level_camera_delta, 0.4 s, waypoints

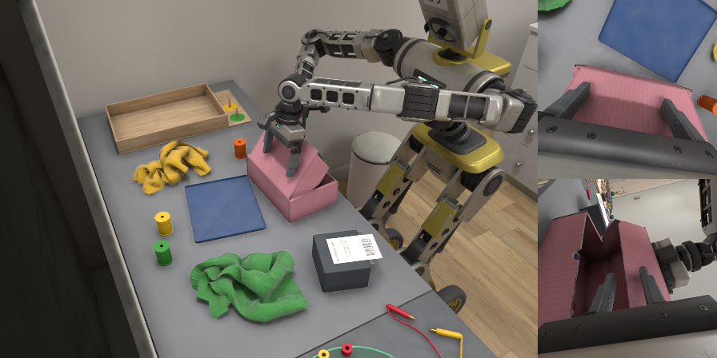R 68 755 1086, -5 -2 -100, 2 -100 2, 37. L 10 757 980, -18 98 -11, -51 0 86, 110. Base. Camera 897, -1 64 77, 100 2 0

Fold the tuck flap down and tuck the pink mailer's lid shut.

R504505500518515474503 L503503501500501499500 B500500500
